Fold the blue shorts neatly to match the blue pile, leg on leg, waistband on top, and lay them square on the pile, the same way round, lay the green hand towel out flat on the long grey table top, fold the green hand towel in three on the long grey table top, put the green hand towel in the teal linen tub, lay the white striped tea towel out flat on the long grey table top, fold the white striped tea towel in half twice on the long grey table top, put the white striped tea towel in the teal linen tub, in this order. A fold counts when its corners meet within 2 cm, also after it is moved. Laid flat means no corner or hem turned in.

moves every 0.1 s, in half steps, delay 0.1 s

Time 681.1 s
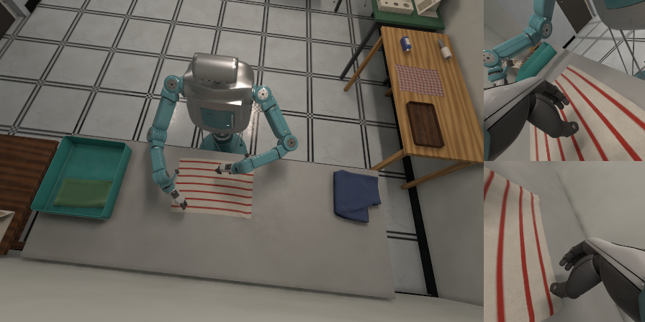C567 R434827324498600495564498424039t515519624i521573625m504574625e397793410 L495824370496600501598504482040t515481624i521426625m504426625e582782397

R517506510500480504500 L467514553500534496500t500499500m500501500
R515504511498482504500 L467514553500534496500
R513504511498484502500 L469512549500532496500e466504485
R513504511500486502500 L472512545500530498500e468502485
R513504507500488502500 L477508534500524498500e473504489
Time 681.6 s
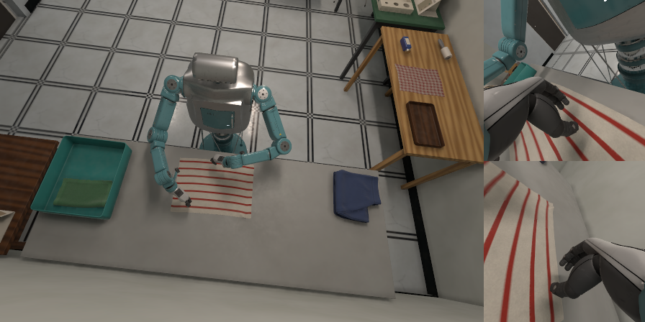C567 R438829327496600494575499434039t515520624i521573625m504574625e398793410 L487827383498600500589502455039t515480624i521426625m504426625e573785394

R509504505500490502500 L485508528500516498500e477506494
R504502504 L491504515500508498500
L497502506
hold
hold
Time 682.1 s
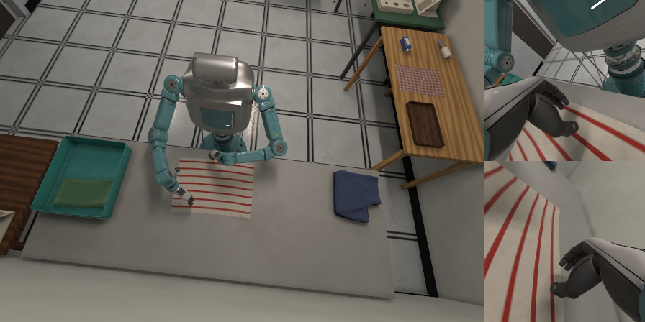C567 R440829328495600493581500441039t515520624i521573625m504574625e399793410 L483829390500600500581500441039t515480624i521426625m504426625e568786392

B500500501
B501501508
B505502520
B509504535
B512505549
B514506559
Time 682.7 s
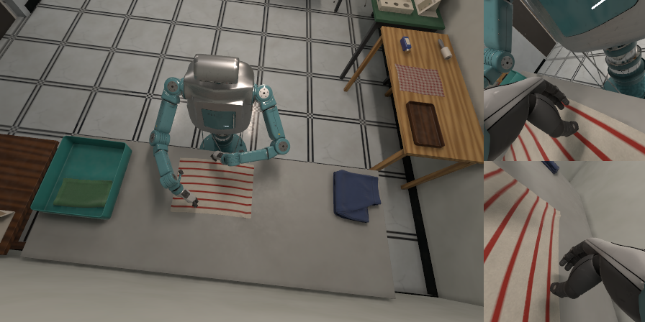C567 R450829324496600493584500446039t515520624i521573625m504574625e404793403 L489829388500600500584500446039t515480624i521426625m504426625e574786395

B516507567
B518508572
B518508573
B517508571
B516507566
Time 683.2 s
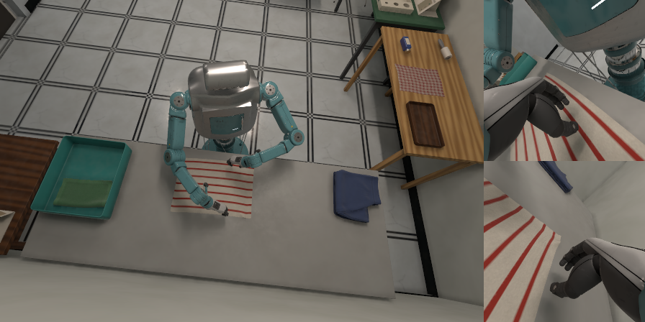C567 R493830311497600492595500468039t515520624i521573625m504574625e429793375 L515829382500600500595500469039t515480624i521426625m504426625e596786410

B514506558
B512505547
B508504534
B505502520
hold
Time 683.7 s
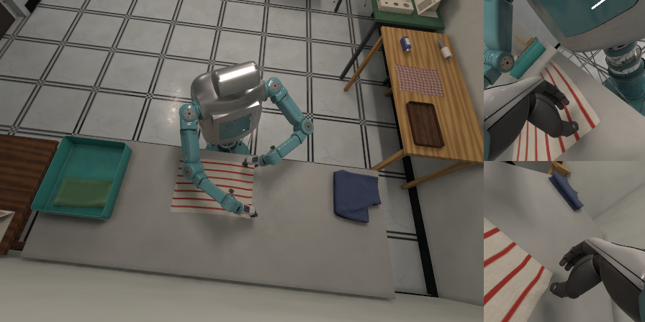C567 R530830308499600492599501488039t515520624i521573625m504574625e454793359 L537829383500600500599500489039t515480624i521426625m504426625e610786427

hold
hold
hold
hold
hold
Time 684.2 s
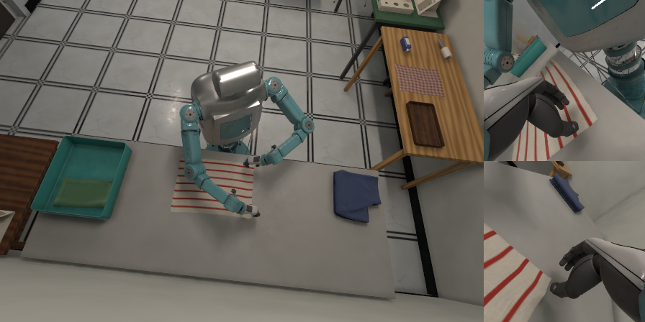C567 R532829308499600492599500489039t515520624i521573625m504574625e455793358 L538829383500600500599500490039t515480624i521426625m504426625e611786427

E499500
E486502
E460504
E434506
E424506
E437505
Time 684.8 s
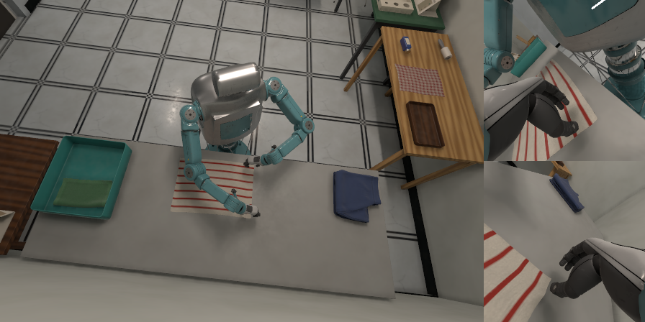C567 R532829308499600492599500489039t515520624i521573625m504574625e455793358 L538829383500600500599500490039t515480624i521426625m504426625e611786427

hold
hold
hold
hold
hold
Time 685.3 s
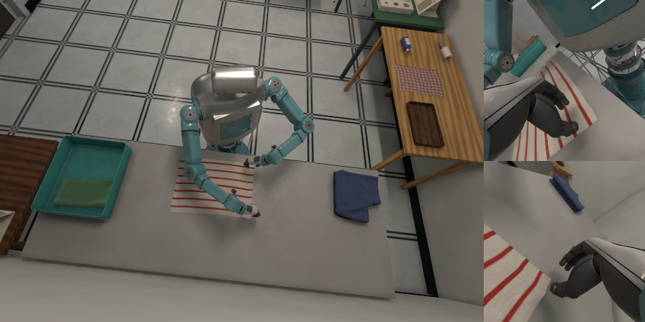C567 R532829308499600492599500489039t515520624i521573625m504574625e455793358 L538829383500600500599500490039t515480624i521426625m504426625e611786428

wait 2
R500508500 L500508500
R502516502 L500516502
R502524504 L500524502
R504528504 L502530502
R504536504 L502536502
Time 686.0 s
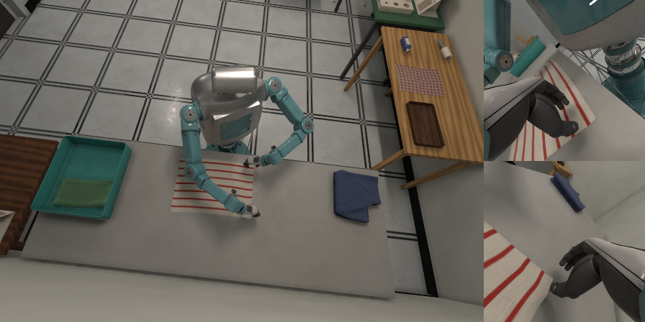C567 R532832309499600492599500489039t515520624i521573625m504574625e455794359 L538832383500600500599500490039t515480624i521426625m504426625e610787428

R504538504502498500500 L502538504
R504536504 L500536504
R504532504 L500534502
R502528504 L500526502
R502520502 L502520502
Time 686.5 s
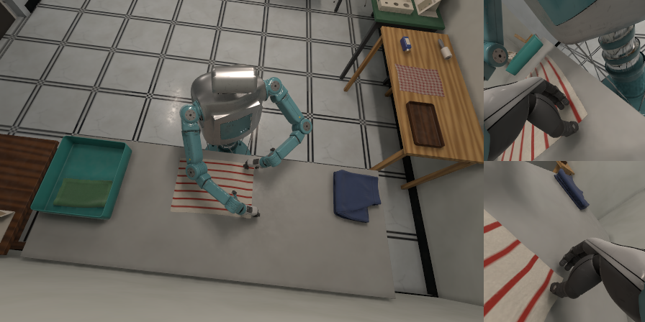C567 R533842310499600493599500490039t515520624i521573625m504574625e457797361 L538842384500600500599500490039t515480624i521426625m504426625e609791430

R500510500
L500504500
R500500500
hold
hold
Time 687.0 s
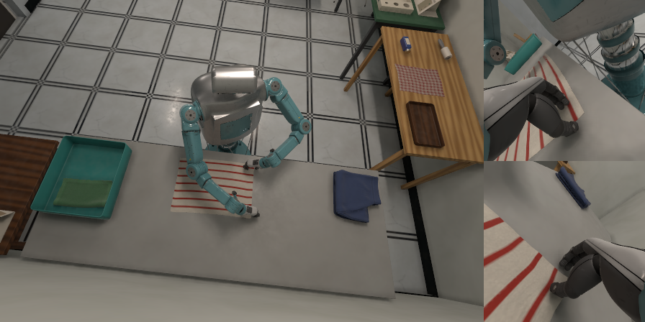C567 R533844310499600493599500490039t515520624i521573625m504574625e457797361 L538844384500600500599500490039t515480624i521426625m504426625e609792431

R500502500 L500502500
R500504500 L500504500
R500506500 L500506500
R500506500
R500508500 L500504500
R500508500 L502506500
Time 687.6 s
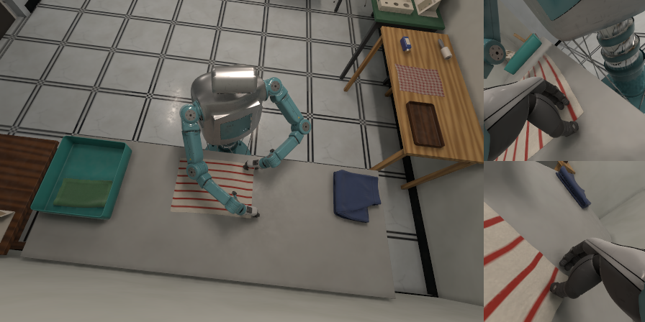C567 R533845310499600493599500490039t515520624i521573625m504574625e457798361 L538845384500600500599500490039t515480624i521427625m504426625e608793431

hold
Ri500501500 L502506500500500500500
R498508500t500501500
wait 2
Rt500502500i500499500 L500504500t500499500i500501500
R496508500t501508499i500496500m500498500 Lt500493499i500504499m500502499
Rt501512498i500493499m500496499 L498504500t501488498i500508499m500504499
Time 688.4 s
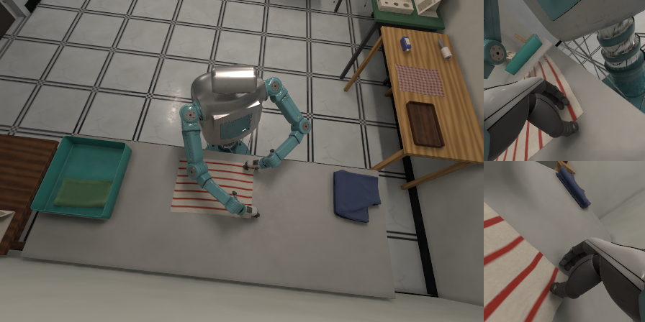C567 R533845310499600493599500490039t515520624i521573625m504574625e457798362 L538845384499600500599501490038t515480624i521427625m504427625e608793431

R494508500t501518496i500488498m500494499 L498504500t501483496i500511498m500506499
Rt501512497i500490498m500495499 L498504500t501489498i500508499
R492506501t501511497i500491498m500494499 L498504502t501490497i500508498m500505499
R494506502500500500500i500494499m500495499 L496504502t500493499i500507499m500505500
R494506500t500503500 Lt500496499i500504499
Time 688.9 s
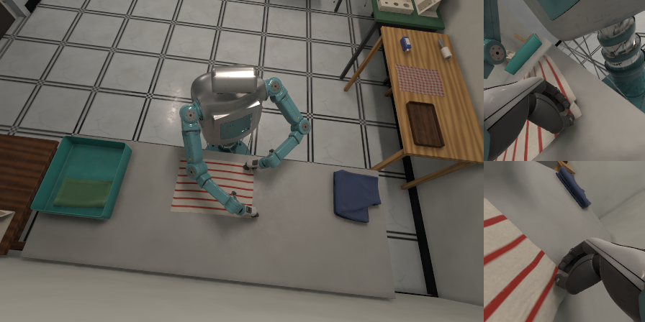C567 R532846310499600493599500490011t516538621i521561623m504567624e457798362 L537846384500600500599500490012t516463621i521438623m504434624e608793431

Rt499498502i500500501 L496504500t500496499i500504499m500503500
R494506500t498487504i500508503m500502502 Lt500500501i500502500m500502500
R492506499t499490504i500507503m500503502 L498504500i500501501
R492508499t500497502i500503502m500501501 L498504500t500502501i500500501m500500501
Rt501506499i500498499m500497499 L496504500t500500501i500501501m500501501
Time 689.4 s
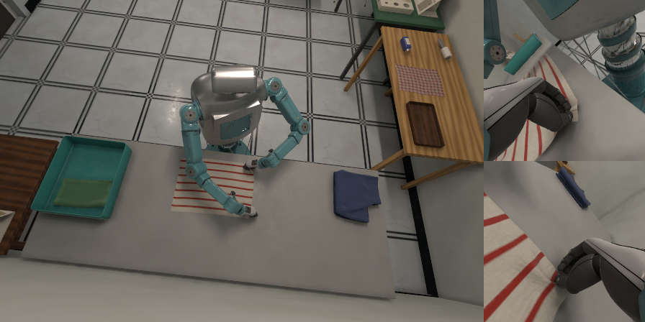C567 R532845310500600493600499490014t515534623i521561624m504565625e456798362 L536846384500600500599500490003t516459621i521443623m504439623e608793431

R494512500t500496501i500501501m500497500 Lt500502501i500499501
R492510499t500497501i500502501m500499501 L496506500t500497499i500501500m500502500
Rt500500501i500500501m500501500 L496506502t500497499i500501500
R492510501t501507498i500496499m500499499 L496504502t500493498i500503499m500502500
R492510501t501514496i500491497m500496498 L496504502t501492498i500504499m500502500
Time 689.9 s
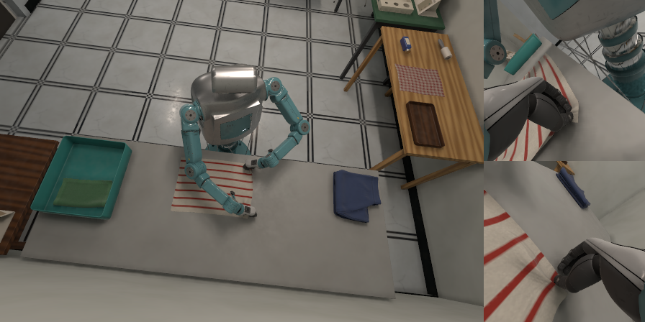C567 R531845310500600493599499490013t515535624i521561625m504564625e455798362 L535846384500600500599500490002t516460622i521445623m505442623e607793430

R492508499t501511496i500492497 L496504500t501491497i500505498m500503499
R492506499t501510496i500493497m500496499 L496506500t501490496i499506498m500503499
Ri499495498 L496506500
hold
Rt501506498i499494499m500499500 Lt501490497
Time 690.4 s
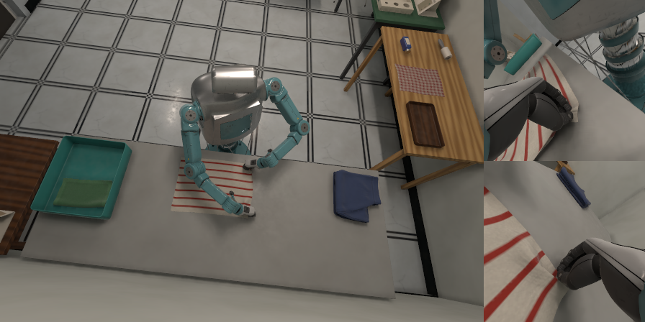C567 R530846311500600493599499490000t516546620i521555623m504559623e454799362 L535846384500600500599500490000t516459622i521445623m504443623e607794430

R500500498500500500500m500499500 L500500500
Rt501507498i500494498m500499500
Ri500493498m500498500 Lt501490496i500508497m500503499
Rt502508497
R500502500t502508497m500498500
Rt500488503i500504501m500503502 Lt501491497i500507498
R500498500 L500498500t500493498i500505499m500502500
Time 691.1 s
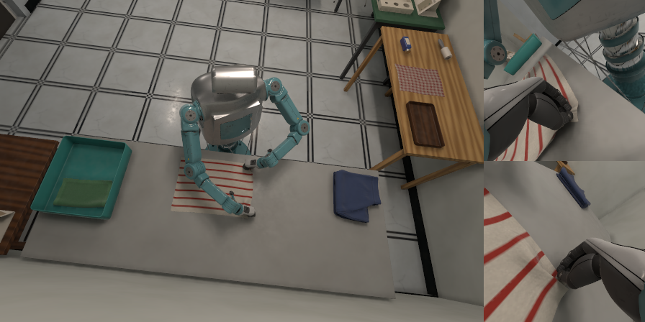C567 R530846310500600493599499490000t515546621i521555624m504556623e454799362 L534845384500600500599500490000t516459622i521445624m504444624e607794430

R500490502 L500492500t499500500i500501500m500499501
R500484500t500492501i500506501m500503500 L500486498t499507501i500495501m500496501
R500480500t500497501i500503501m500502500 L500484500t499507502i500496501m500497501
R498484500t500495500i500505500m500505500 L500486500t500511502i500491501m500493501
R494488500t500499500i500501500m500502500 L498488500t500504501i500497501m500498501
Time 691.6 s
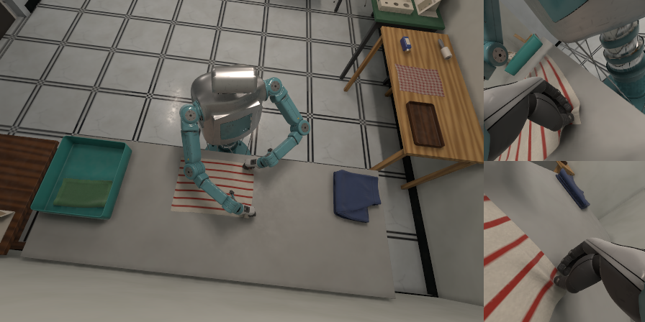C567 R530843311500600493600499490013t515533624i521561625m504561625e453798362 L534843384500600500599500490008t515464623i521442625m504441625e607793430

R494492502t500494500i500506500m500506500 L496490500t500507500i500493500m500494500
R492494501t500498500i500501500m500501500 L496494500t500501500i500499500m500499500
R492496501t500493500i500506500m500506500 L496496500t500505500i500495500m500495500
R492496499t500499500i500501500m500501500 L496496500t500501500i500499500m500499500
R492498501t500494500i500506500m500506500 Lt500506500i500494500m500494500
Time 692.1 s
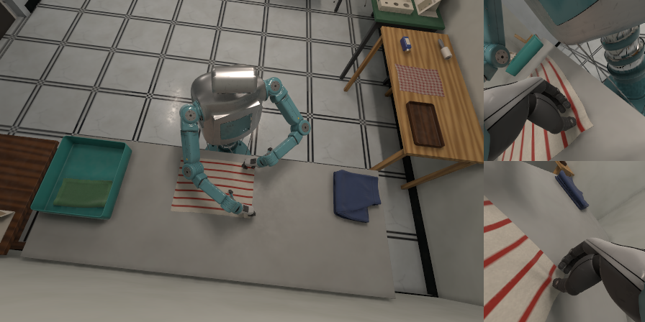C567 R528840311500600493599499490023t515528624i521566625m504566625e451798361 L534841384500600500599500490021t515471624i521435625m504435625e607792429

R490500501t500493500i500507500m500507500 L498500502t500508500i500492500m500492500
L498500502
L498500500
R500500500
hold
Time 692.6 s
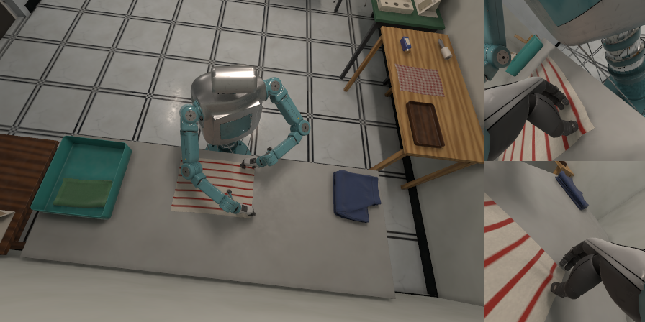C567 R526840311500600493599499490040t515520624i521574625m504574625e450798361 L533840384500600500599500490039t515480624i521426626m504426626e607792429

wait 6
R502504500 L502506500
R502510500t501500500m500499500 L504510500
R504514500 L506512500
R504514500 L506512500
R502514500 L504512500
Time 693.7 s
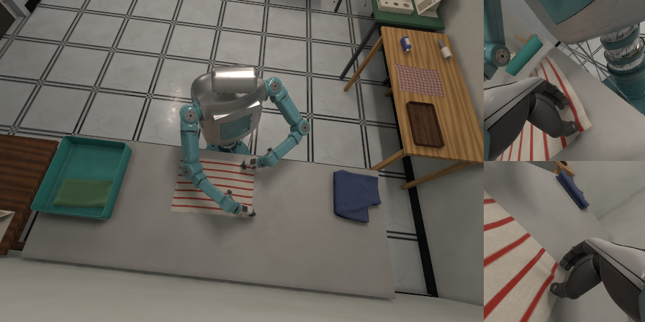C567 R527842311500600493600499490040t515519624i521574625m504574625e450799362 L534842384500600500599500490039t515480624i521426626m504426626e607792429

R502512500 L504512500
R502508500
hold
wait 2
R500502500 L500502500
R500506498 L500504500
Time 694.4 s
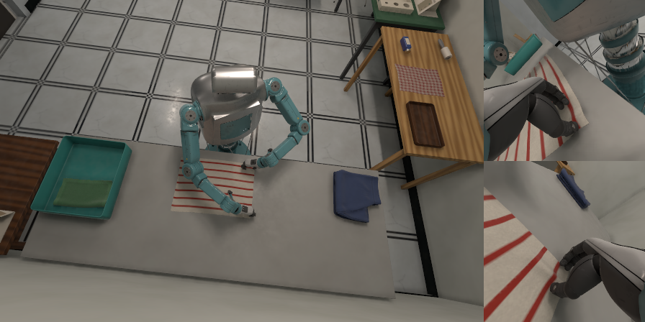C567 R527844311500600493599499490040t515519624i521574625m504574625e451799362 L535844384500600500599500490039t515480624i521426626m504426626e607793430

R500508498 L500504500
R500508500 L500504500
R500508500 L500504500
R498510500 L500504500
R498510500502500502500 L500504500
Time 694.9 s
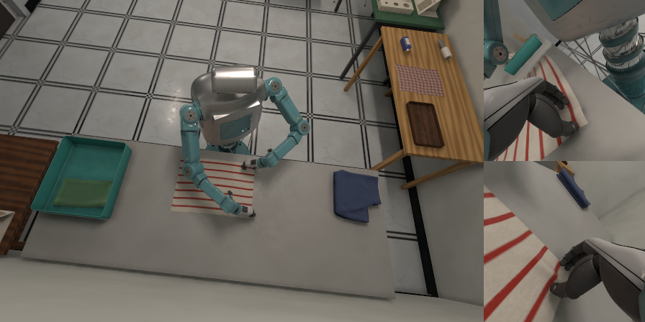C567 R527845311500600493599499490039t515519624i521574625m504574625e451799362 L535845384500600500599500490039t515480624i521426626m504426625e607794430

L500506500
Ri501500500 Li500501500
Rt500501500
hold
L502506500
Rt499501501 Lt501499500
Ri500501501
hold
Li501500500
Rt500502499i500499500m500499500
L500506500t501495499i500503499m500502499
R496510502t500503499i500498500m500498500 L498506500t501490498i499506499m500503499
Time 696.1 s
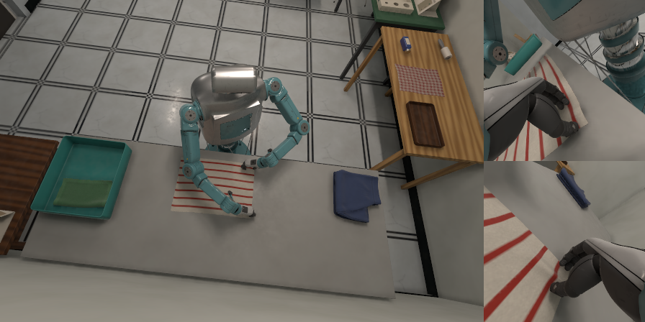C567 R527845311500600493599499490038t515520625i521573626m504573625e452799362 L535845384500600500599500490039t515481624i521426625m504426625e607794430

R494510502t500505499i500497499m500499500 Lt501484497i499510498m500505499
R492510501t501511499i500493499m500498500 L498506500t501484497i500510498m500505499
Rt501516497i500489498m500496499 L498506500t501488497i500509498m500505499
R494510500t501516496i500489498m500495499 L498504500t500492498i500507499m500505499
R494510500t501512496i500491498m500494498 L498504502t500497500m500503500
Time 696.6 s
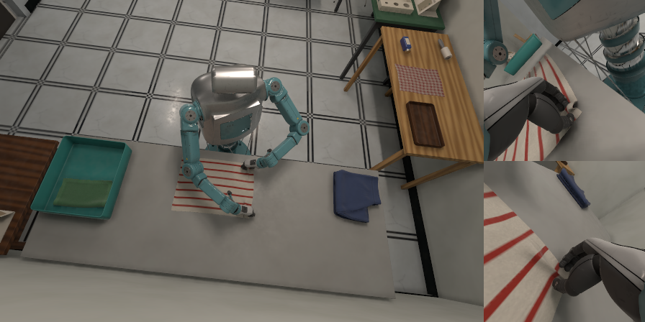C567 R527845311500600493599499490023t516531623i521567624m504570625e451800362 L534846384500600500599500490012t517463621i521437623m504433623e606794430

Rt501506498m500495499 L498506502m500502501
R494508502t500502500m500497500 L498506500t500501501i500501501m500501501
R492508501i500498500 L498506500t500502501i500500501m500501501
Rt500501500m500498500 L498506500t499503501i500498501
R494510500t500502500i500498500m500498500 L496508502i500498501
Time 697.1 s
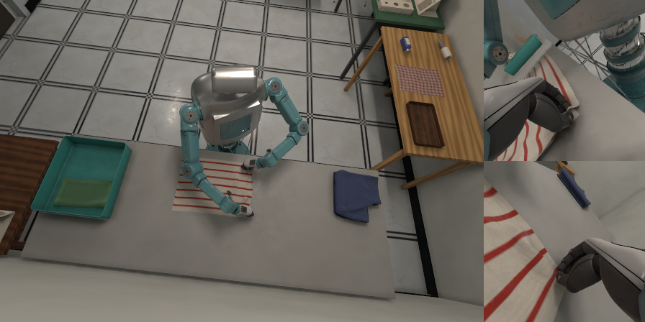C567 R526846311500600493599499490004t516542620i521558622m504564623e450800363 L533846385500600500599500490006t516461621i521442623m504438623e606794430

R494510500i500498500m500498500 Lm500500501
R492510499t500503500i500497500m500498500 L498506502t500499500i500499501
R492510499t500504499i500496500m500497500 L496506500t501493498i500502500m500502500
R492510499 Lt501492498i500504499
Rt500501500i500498500 L498506500
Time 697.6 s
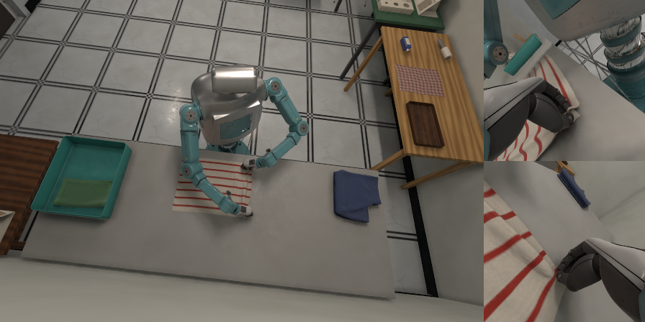C567 R525846311500600493599499490001t516543620i521557623m504561624e450800363 L532846385500600500599500490006t516462622i521443623m504440623e606794429

Rt500497502i500501501 Lt500496499i500501500
Rt500495502i500502501m500501501 Lt500498500i500500501m500500501
R494512500t500494502i500503501 Lt500500501i500499501m500499501
Rt500494503i500503502 Lt500501501i500498501
Rt500493503i500504502m500501501 Lt500502501i500498501m500499501
R496512500m500502501 Lt500503501i500497501
Ri500503501m500500501
Lt499504501
Lm500498501
hold
Lt500504501
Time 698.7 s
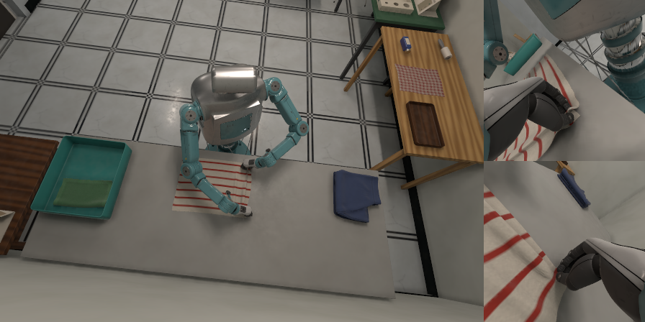C567 R525846311500600493600499490001t516542622i521556624m504560625e449800363 L532846385500600500599500490006t516463623i521443624m504441624e605794429

Li500497501
Rt500493502i500504502 Lt500499500i500499501m500500501
L500504500t501494499i500503500m500501500
Lt501489496i500506498m500503499
L502504500t501490497m500503499
Lt501489496i500507498m500504499
Lt501489496
Lt501489496i499508498
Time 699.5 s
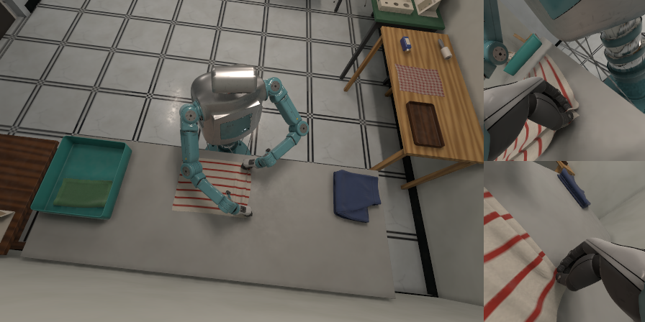C567 R525845311500600493600499490002t515541622i521555624m504560625e449800363 L532846385500600500599500490000t516460622i521444624m504444624e605794429

Lt501488495i499508497m500503499
hold
L500502498t501487495i500508497
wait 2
Li499509497
R500502498500500500500
R498500500
R498500502500500502500 Lm500503499
R496494502t500496501m500501500
R498486502t500496501i500502500
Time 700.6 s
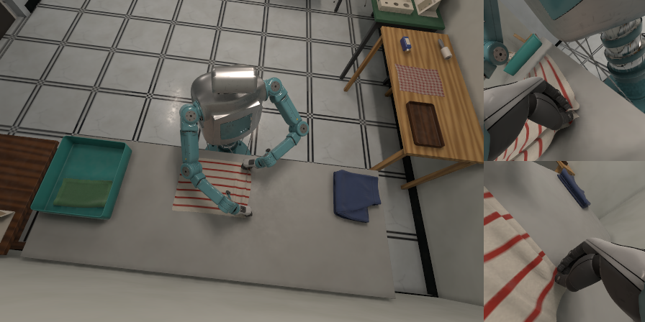C567 R525845311500600493600500490007t515538623i521558625m504560625e449800363 L532845385500600500599500490000t515460622i521445624m504445624e605794429

R500484502t500492501i500506500m500505500
R500486504t500497501i500503500m500501500
R500490504t500493500i500507500m500506500
R500492502t500498500i500501500m500501500
R498496502t500493500i500506500m500506500
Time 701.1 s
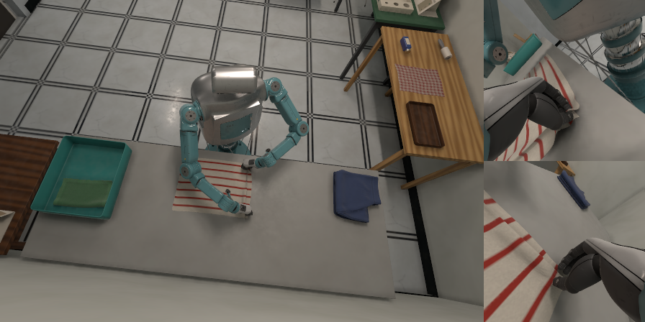C567 R524842312499600493600500490017t515531625i521563625m504563626e448799362 L532845385500600500599500490000t515460623i521445624m504446624e605794429

Rt500498500i500501500m500501500
R498500502t500494500i500506500m500506500
Rt500493500i500507500m500507500
Rt500494500
hold
